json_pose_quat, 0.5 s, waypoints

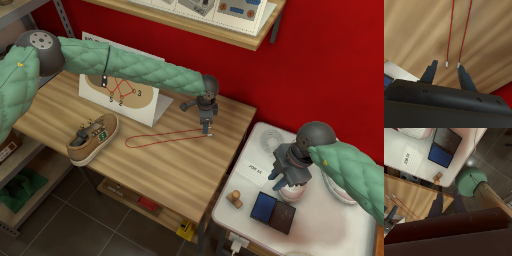R 570 -431 196, -11 23 -97, -90 -44 0, 24. L 827 -165 75, 0 0 -100, 96 28 0, 50. Base. Camera 151 -287 928, 60 16 -79, 24 -97 -1
{"right": {"position": [0.570, -0.431, 0.196], "rotation": [0.071, -0.842, 0.523, 0.111], "gripper": 0.024}, "left": {"position": [0.827, -0.165, 0.075], "rotation": [0.001, 0.601, 0.799, 0.001], "gripper": 0.050}, "base": [0.000, 0.000, 0.000]}

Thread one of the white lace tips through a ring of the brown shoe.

{"left": {"position": [0.832, -0.174, 0.036], "rotation": [0.001, 0.594, 0.805, -0.002], "gripper": 0.040}}
